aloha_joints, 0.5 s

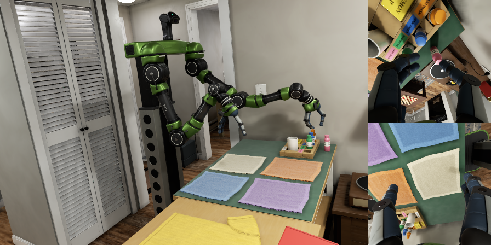R joints -15 8 135 -16 -104 -164, 472 -133 1037, 0 0 -100, -98 18 0, 126, tips 0 -75 146, 12 74 147, -12 74 147. L joints 0 46 58 -27 -63 -137, 816 277 974, 18 -1 -98, 78 61 14, 40, tips 0 29 146, 12 -28 147, -12 -28 147. Torso joints 632. Base. Camera 1072 -1461 1437, -54 81 -22, 84 53 -12
[-0.003, 0.806, 1.008, -0.465, -1.091, -2.387, 0.32, 0.000, 0.029, 0.146, 0.012, -0.028, 0.147, -0.012, -0.028, 0.147, -0.256, 0.142, 2.349, -0.275, -1.823, -2.862, 1.00, 0.000, -0.075, 0.146, 0.012, 0.074, 0.147, -0.012, 0.074, 0.147, 0.632, 0.000, 0.000, 0.000]

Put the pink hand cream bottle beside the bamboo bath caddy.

[-0.003, 0.838, 1.088, -0.441, -1.194, -2.442, 0.32, 0.000, 0.029, 0.146, 0.012, -0.028, 0.147, -0.012, -0.028, 0.147, -0.260, 0.139, 2.346, -0.277, -1.817, -2.857, 1.00, 0.000, -0.075, 0.146, 0.012, 0.074, 0.147, -0.012, 0.074, 0.147, 0.584, 0.000, 0.000, 0.000]
